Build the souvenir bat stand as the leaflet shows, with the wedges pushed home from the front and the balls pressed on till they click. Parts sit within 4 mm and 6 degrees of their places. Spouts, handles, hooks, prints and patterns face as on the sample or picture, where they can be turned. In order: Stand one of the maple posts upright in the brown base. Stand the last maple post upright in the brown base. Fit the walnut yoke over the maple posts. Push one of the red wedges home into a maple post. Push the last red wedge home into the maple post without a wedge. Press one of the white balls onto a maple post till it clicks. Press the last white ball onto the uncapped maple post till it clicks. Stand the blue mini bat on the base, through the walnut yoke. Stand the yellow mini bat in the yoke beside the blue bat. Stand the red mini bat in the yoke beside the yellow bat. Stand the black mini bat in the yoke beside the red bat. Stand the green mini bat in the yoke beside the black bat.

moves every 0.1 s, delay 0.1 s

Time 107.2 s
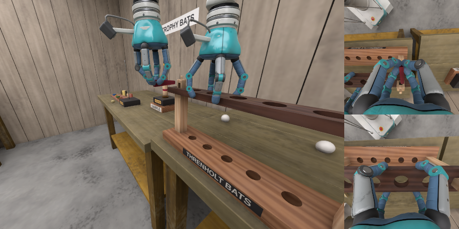C520 R523514322500600500518500598079t500455623i546500623m500547623r453500623e581453278 L488506334505600504402504520008t500509622i509500621m500487623r488500623e415455312 E513520

R500500499 L503500499500500501500
R500502499 L504502500500501502500
R500504499 L505503501499502503500
R500505499 L504502501
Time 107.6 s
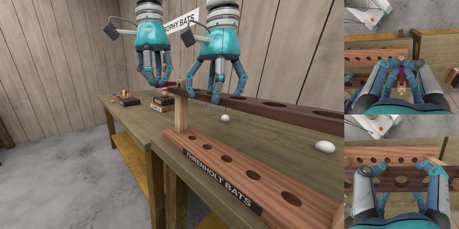C520 R523514323500600501518499598079t500455623i546500623m500547623r453500623e581453278 L489507334503600503402502521008t500509622i509500621m500487623r488500623e417455312 E513520

L503501500499501501500
L501500500
L500500500500500501500t499496498m499518489r516500491
R500505499
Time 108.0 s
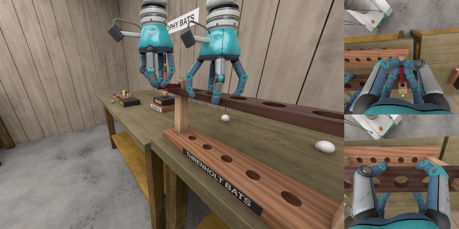C520 R523514323500600501518499598079t500455623i546500623m500547623r453500623e581453279 L491508334501600502402501522008t500509622i509500621m500487623r488500623e419456313 E513520

hold
hold
L501498500
L502499500500501500500
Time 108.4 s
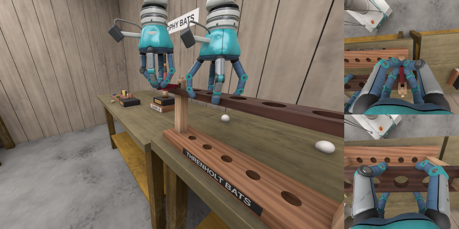C520 R523514323500600501518499598079t500455623i546500623m500547623r453500623e581453279 L491508334501600502402500522008t500509622i509500621m500487623r488500623e420456313 E513520

L502499501
L503499503
R499505499500499499500 L504499503
R499505498500498500500 L505499504
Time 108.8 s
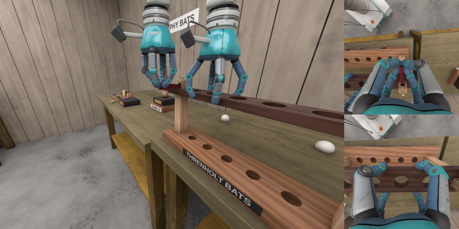C520 R523514323500600501518499598079t500455623i545500623m500547623r453500623e581453279 L492508335501600502403500523008t500509622i509500621m500487623r488500623e421456313 E513520

R498505498500497500500 L506499504
R497505497499495500500 L507499504t499495497i495500497m499519488r517500490
L506499503t499494496i492500496m499521487r518500489
R496505496500495500500 L504498503t499492496i490500495m499522486r520500488
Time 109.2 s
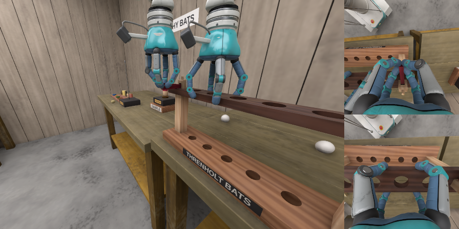C520 R524514323500600501517499599080t500455623i545500622m500548623r453500623e581453279 L494508336500600502403500523008t500509622i509500622m500487622r488500623e424456313 E513520

R496505496500494500500 L504498503t499491495i488500493m499524484r521500486
Lt499490495i487500493m499525483r522500486
Lm499525483
Lt499491495i488500493m499525483
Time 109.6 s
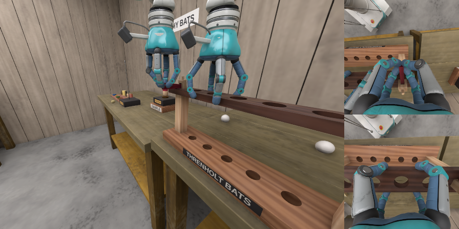C520 R524514323500600501517499599080t500455623i545500622m500548623r453500623e581453279 L494508337500600502403500523008t500509622i509500621m500487622r488500623e424456314 E513520

R495505496 Lt499491495i489500494
Lt499492495m499524484r521500487
L504499503
R494505495499492500500 L506498504
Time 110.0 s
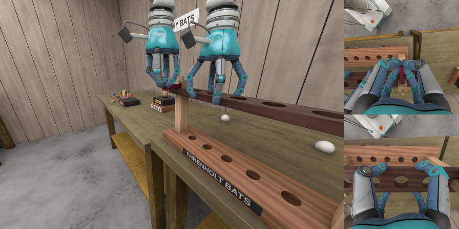C520 R524514323501600501517499599080t500455623i545500622m500548623r453500623e581453279 L494508337500600502403500523008t500509622i509500621m500487622r488500623e424456314 E513520

R493505494499491501500i462500488 L507498504
R492505494499490501500 L508498505
R491505493499489501500 L508498506t499491495m499525483r522500486
L507498505
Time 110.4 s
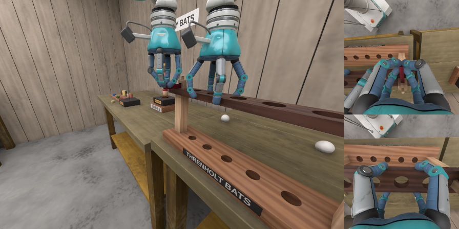C520 R524514323500600500515500599081t500455623i544500622m500549623r453500623e581454279 L495508338500600501403499523008t500509622i509500621m500487622r488500623e426456314 E513520

R491505493500489501500 L506498504
hold
hold
hold
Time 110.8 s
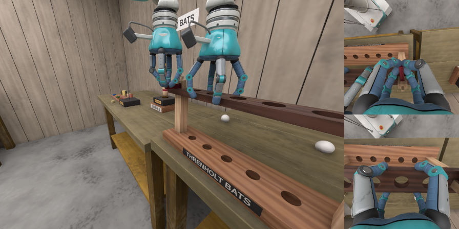C520 R523514323500600501515499599081t500455623i544500622m500549623r453500623e581454279 L496508338500600501403499523008t500509622i509500621m500487622r488500623e427457314 E513520

L505498503
R491505493499490501500 L506498504501500498500
L508498505
R491505493499490501500 L509498506
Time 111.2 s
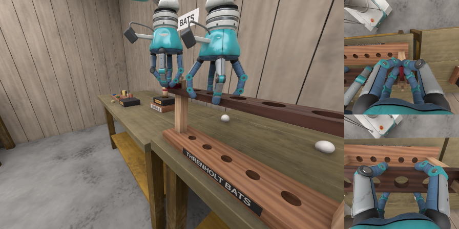C520 R523514323500600501515499599081t500455623i544500622m500549623r453500623e581454279 L497508339500600501403500523008t500509622i509500621m500487622r488500623e427457314 E513520

R491505493499491501500 L510498506
L510498507
R491505493499491501500 L510498507
R491505493499492502500 L510498506
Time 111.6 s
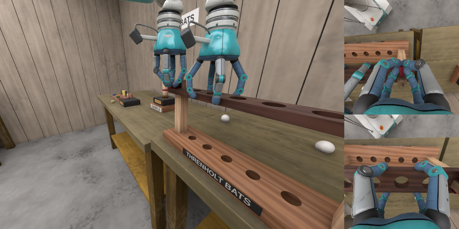C520 R523514323500600501516499599081t500455623i544500622m500549623r453500623e581453279 L499508340500600501403500523008t500509622i509500621m500487622r488500623e430457314 E513520

L508497506502500498500
L507497505
Lt500488493i484500489m500521488r521500487
hold
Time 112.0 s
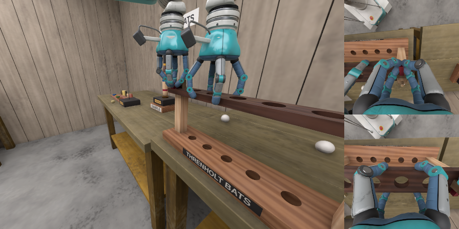C520 R523514323500600501516499599080t500455623i544500622m500549623r453500623e581454279 L501509341501600502403500523008t500509622i509500621m500487622r488500623e432457314 E513520

hold
L505497503
L506497504
L507497504
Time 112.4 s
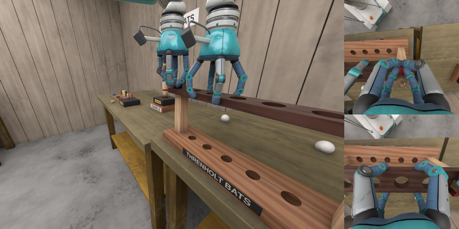C520 R523514323500600501516499599081t500455623i544500622m500549623r453500623e581454279 L501509342501600502403500523008t500508622i509500621m500487623r489500623e432457314 E513520

hold
L506497503
L505497503
hold
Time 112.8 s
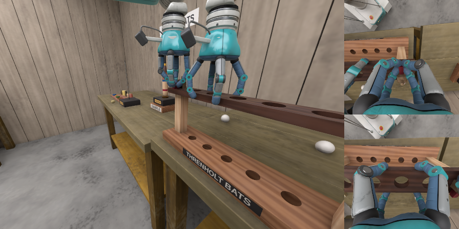C520 R523514323500600501516499599081t500455623i544500622m500549623r453500623e581454279 L502509342501600502403500523008t500508622i509500621m500487623r489500623e433458314 E513520

hold
R493504494499494500500 L502497500
R495503496500496500500 L500498498501500499500
R497503497500497500500
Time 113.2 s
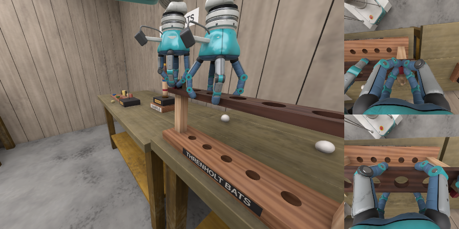C520 R523514322501600500517500599080t500455623i544500622m500548623r453500623e580453279 L501509342501600502403500523008t500508622i508500621m500487623r489500623e433457314 E513520

R500502499500498500500i461500487m500459488r540500488 Lt500490494i486500491r520500488
R501502499500498500500 L502498500500500500500
hold
L501498499
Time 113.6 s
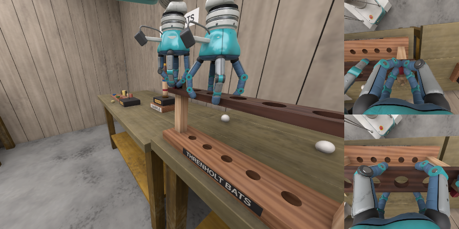C520 R524514323501600501517499599080t500455623i544500623m500548623r453500623e581453279 L501509342501600502403500523007t500508622i508500620m500487623r489500623e433457314 E513520

hold
Rt500520496i470500492m500468493r531500493 Lt500493495i490500494m500516491r515500491
R500500499500499499500t500507499i489500499m500489499r511500499 Lt500497498i496500498m500506497r506500497
R500499499500500499500t500499500i501500500m500501500r499500500 Lt500501500i501500500m500499500r499500500
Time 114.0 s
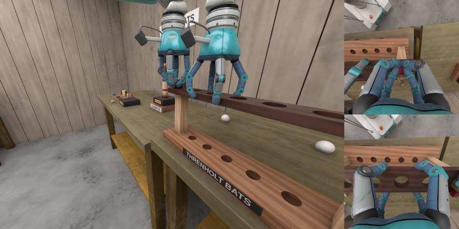C520 R524514323501600500517499599081t500454623i545500623m500548623r452500623e581453278 L501509342501600503403500523008t500508621i508500621m500486623r488500623e433457314 E513520

R500498499t500498500i502500500m500502500r498500500 Lt500502500i502500500m500498500r498500500
Rt500497500i502500500m500503500r497500500 Lt500503500i503500500m500497500r497500500
Rt500496500i503500500m500504500r497500500 Lt500504500i504500500m500496500r496500500
Rt500493500i507500500m500506500r494500500 Lt500509501i509500501m500492500r493500500
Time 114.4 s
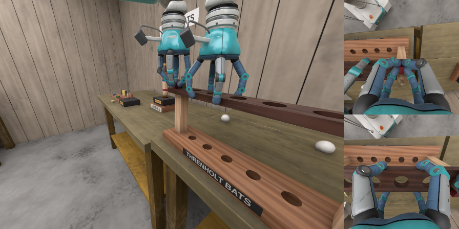C520 R524514322501600500517499599086t500452623i547500622m500551623r450500623e580453278 L501508342501600502403501523013t500511622i511500621m500484623r486500623e433457314 E513520

Rt500493500i508500500m500506500r494500500 Lt500508501i508500502m500494500r492500500
Rt500497500i506500500m500503500r497500500 Lt500506501i507500502m500498500r493500500
Ri502500500m500499500r501500500 Lt500503501r494500500
Ri499500500m500497500 E488498
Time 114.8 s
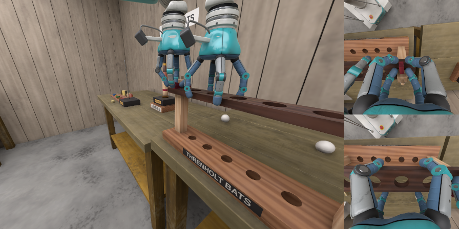C520 R524514322501600501517499599097t500446623i555500623m500556623r444500623e580453278 L502508342501600503403501523027t500519623i519500623m500478623r479500623e433457314 E513520

Lt500501500 E462492
Li501500500 E433486
Lr500500501 E414483
E416483
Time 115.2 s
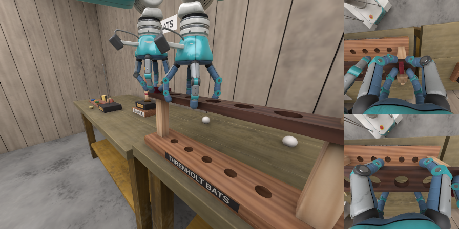C517 R501515326501600501494499600094t500446623i554500623m500554623r446500623e567454296 L476509339501600503400501500027t500520623i520500623m500479623r476500623e415458296 E500517

Lr501500500 E438488
Lr501500500
Lr502500500
Lr502500500
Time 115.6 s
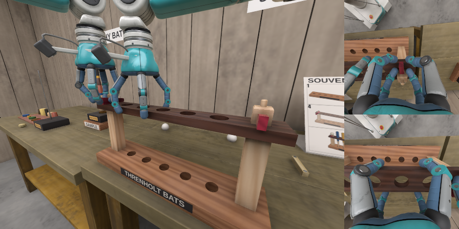C515 R481516324501600501474499596094t500446623i554500623m500554623r446500623e551455308 L453510332500600503402501480027t500520623i520500623m500479623r477500623e402459277 E488515

hold
hold
hold
R500488499 Lr501500500
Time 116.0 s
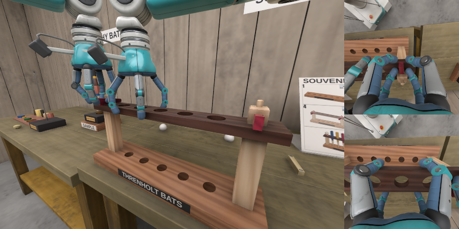C515 R480516324501600501473499596094t500446623i554500623m500554623r446500623e550455308 L452510332500600503402501479027t500520623i520500623m500479623r478500623e402459277 E488515

R500477499e501487496
R501472499e501484495
R501475498
R500484499500500501500
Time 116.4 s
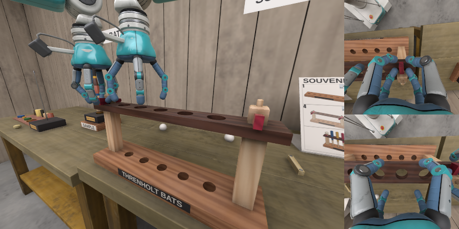C515 R480507324501600501473499596094t500446623i554500623m500554623r446500623e551450307 L452510332500600503402501479027t500520623i520500623m500479623r479500623e402459277 E488515

hold
hold
hold
R506498502500506500500t500503500i495500500m500495500r505500500 L499492497
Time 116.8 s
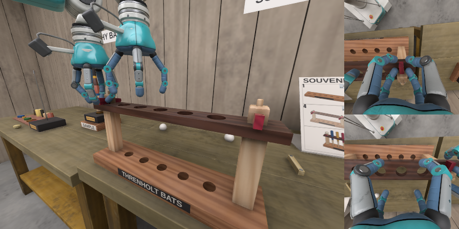C515 R480505324500600501473499596094t500446623i554500623m500554623r446500623e551449307 L452510332500600503402501479027t500520623i520500623m500479623r479500623e402459277 E488515

R514497506500514500500t500511500i487500500m500487500r512500500 L497483494
R524495511500523500500i487500500r512500500 L496471492
R530494515500531500500t500509500i487500500m500488500r512500500 L496464491
R534496517500535500500t500505500i495500500m500495500r510500500 L498468494
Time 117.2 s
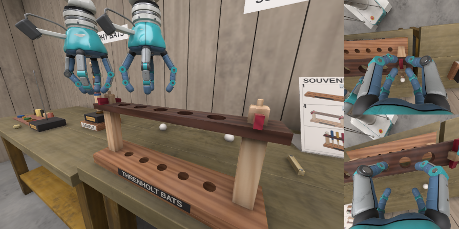C515 R489503329500600501505499600072t500456623i541500623m500542623r458500623e559447307 L450499329500600503402501479027t500520623i521500623m500479623r479500623e400454274 E488515

R535498517500536500500t500504500i495500500m500495500r505500500 L500478497
R533502517500536501500t500504500i496500500m500495500r504500500 L500489499
R532505517500537501500t500504500m500496500e525497499 L500495499
R532508517499537500500t500504500r502500500e523498498
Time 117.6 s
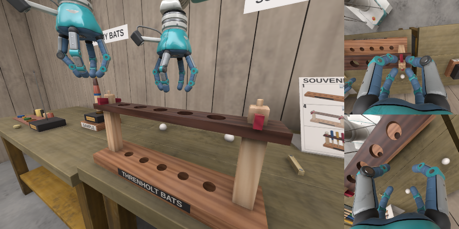C515 R503504336500600501552499586063t500461623i537500623m500537623r463500623e568446308 L450494328500600503402501479027t500520623i521500623m500479623r479500623e401451274 E488515

R532510516500536500500i496500500m500496499r505500499
R532513516500536500500t500508498i488500497m500488497r513500497
R532514516500536500500t500502500i498500500m500497500r503500500
R532515516500536500500i503500501m500503501r497500501
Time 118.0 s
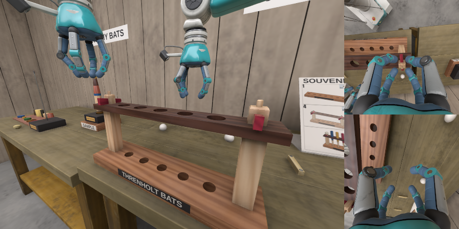C515 R517510343500600500589499546050t500467622i530500622m500530622r471500622e578446307 L450494328500600503402500479027t500520623i521500623m500479623r479500623e401451274 E488515

R531515516500536500500
R531516516500536501500
R531517516500536501500
R531517516500536500500e511505499
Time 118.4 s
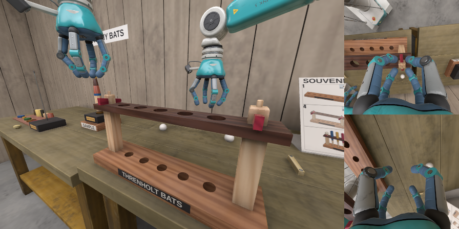C515 R531518350500600500600500492056t500466623i535500623m500535623r466500623e586450306 L450494328500600503402500479027t500520623i521500623m500479623r479500623e401451274 E488515

R530517516500537500500t500499500
R530516516500537500500
R531517515500536500500
R532518516500536500500
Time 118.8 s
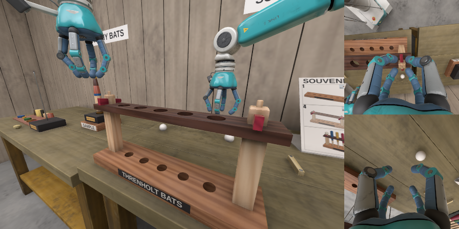C515 R546527358500600500576500435057t500465623i535500623m500535623r465500623e592454306 L450494328500600503402500479027t500520623i521500623m500479623r479500623e401451274 E488515

R530518516500535500500
R529522514500533500500
R524525512501528500500
R515526507500517500500
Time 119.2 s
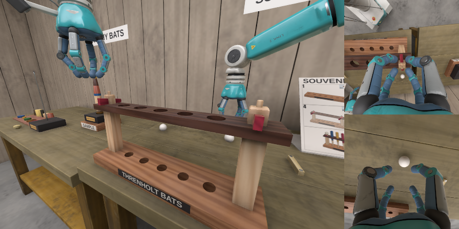C515 R557536364500600500541500409057t500465623i535500623m500535623r465500623e594458306 L450494328500600503402500479027t500520623i521500623m500479623r479500623e401451274 E488515

R505523502500506500500
R500513500
hold
hold
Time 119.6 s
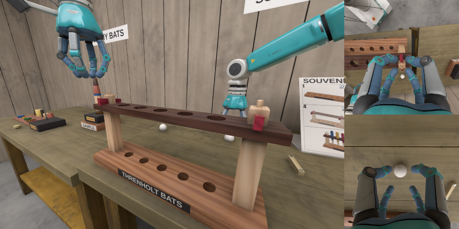C515 R560544366500600500531500405057t500465623i535500623m500535623r465500623e594464308 L450494328500600503402500479027t500520623i521500623m500479623r479500623e401451274 E488515

hold
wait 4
R498504499
R497510499
R497518499
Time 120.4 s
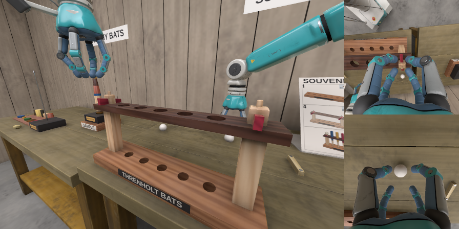C515 R559545366500600500532500405057t500465623i535500623m500535623r465500623e594464308 L450494328500600503402500479027t500520623i521500623m500479623r479500623e401451274 E488515

R498522500501501500500e493509503
R499519499e494508503
R499511499
R500505499
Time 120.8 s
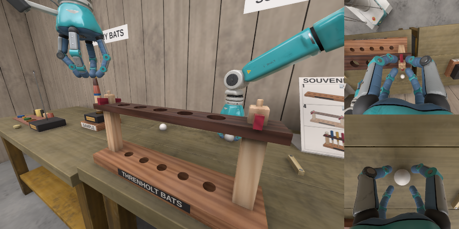C515 R558553366500600500531500405057t500465623i535500623m500535623r465500623e591468309 L450494328500600503402500479027t500520623i521500623m500479623r479500623e401451274 E488515

hold
hold
Rt500503500i495500500m500496500r504500500
Rt500511500i488500500m500488500r512500500
Rt500511500i488500500m500488500r512500500
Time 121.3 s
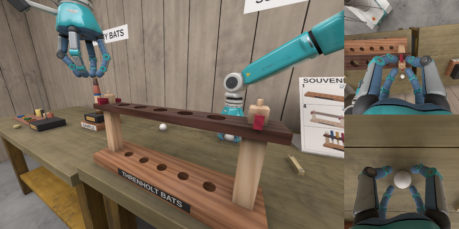C515 R558555366500600500531500405054t500466623i533500623m500533623r467500623e591469309 L450494328500600503402500479027t500520623i521500623m500479623r479500623e401451274 E488515

Rt500511500i492500500m500489500r508500500
Rt500503499i493500498m500494498r506500498
Rt500506498i489500496m500490496r510500496
Rt500508496i485500494m500487494r514500494
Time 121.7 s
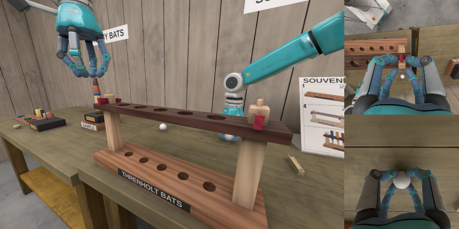C515 R558555366500600500531500405034t500476623i523500623m500523623r477500623e591469309 L450494328500600503402500479027t500520623i521500623m500479623r479500623e401451274 E488515

Ri487500495
Rt500507497r512500495
hold
hold
R501487499
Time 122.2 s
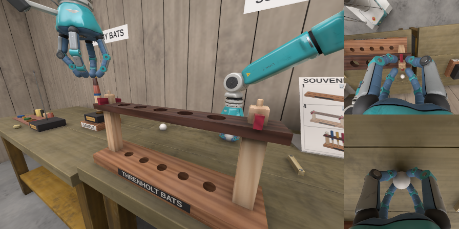C515 R558555366500600500531500405032t500477622i523500623m500523622r477500622e591469309 L450494328500600503402500479027t500520623i521500623m500479623r479500623e401451274 E488515

R500475498
R496461489
R492452476
R487452464
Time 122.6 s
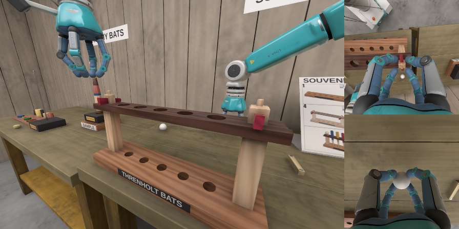C515 R556540361500600501531501405032t500477622i523500623m500523622r477500622e596458306 L450494328500600503402500479027t500520623i521500623m500479623r479500623e401451274 E488515

R484458456499500500500
R483460452
R483460451
R482460451e509472482
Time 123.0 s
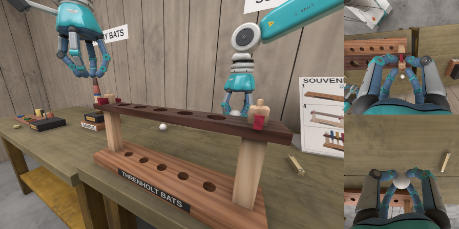C515 R550524344500600501531501405032t500477622i523500623m500523622r477500622e601448300 L450494328500600503402500479027t500520623i521500623m500479623r479500623e401451274 E488515

R482461451e506474483
R482462450e505476483
R482463450
R482464449
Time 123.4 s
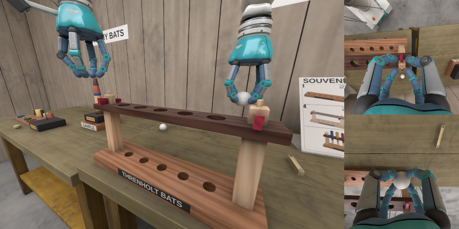C515 R542508323500600501531501405032t500477622i523500623m500523622r478500622e605436292 L450494328500600503402500479027t500520623i521500623m500479623r479500623e401451274 E488515

R481467448
R480473446499500500500
R481481448e489480490
R488498465
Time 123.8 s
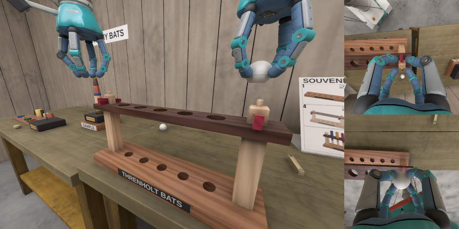C515 R532494297500600501531501405032t500477622i523500623m500523622r478500622e602425285 L450494328500600503402500479027t500520623i521500623m500479623r479500623e401451274 E488515

R494511484
R499510496
R500503499
hold
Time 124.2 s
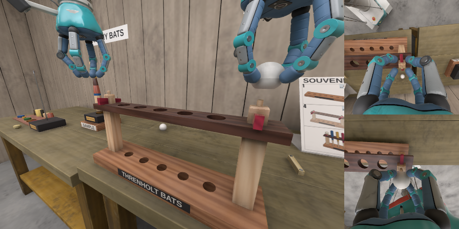C515 R531498293500600500531500405032t500477622i523500623m500523622r478500622e600424286 L450494328500600503402500479027t500520623i521500623m500479623r479500623e401451274 E488515

hold
R501502501
R501505503
R501505503
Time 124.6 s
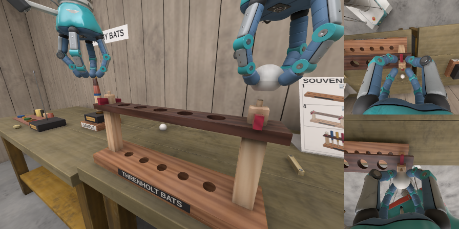C515 R531499294500600500531500405032t500477622i523500623m500523622r478500622e600425286 L450494328500600503402500479027t500520623i521500623m500479623r479500623e401451274 E488515

R501505502
R501503501
R501500500
hold
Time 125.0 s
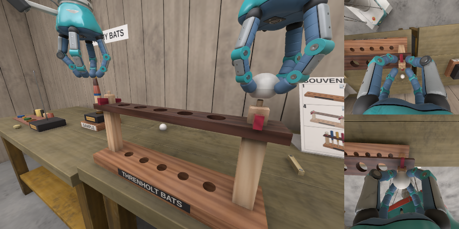C515 R531501295500600500531500405032t500477622i523500623m500523622r478500622e600426287 L450494328500600503402500479027t500520623i521500623m500479623r479500623e401451274 E488515

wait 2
R500501499
R501503499i487499494m500489496r511499496
R501504498
R500504499
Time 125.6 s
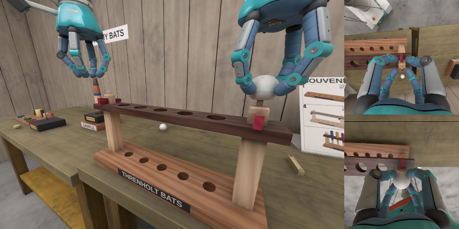C515 R531502295500600500531500405032t500477622i523500623m500523622r477500622e600426288 L450494328500600503402500479027t500520623i521500623m500479623r479500623e401451274 E488515

R500505499
R500504499
hold
R500499499
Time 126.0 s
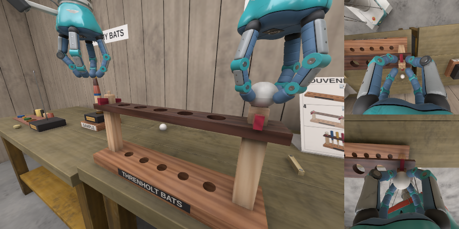C515 R531504295500600501531500405032t500477622i522500622m500523622r477500622e600427288 L450494328500600503402500479027t500520623i521500623m500479623r479500623e401451274 E488515

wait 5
Rt500505498i492499497m500493497r508499497
Rt500501500i498500500m500498500r502500500
Rt500499500i501500500m500501500r499500500
Rt500498500i502500500m500502500r497500500
Rt500497500i503500500m500503500r497500500
hold
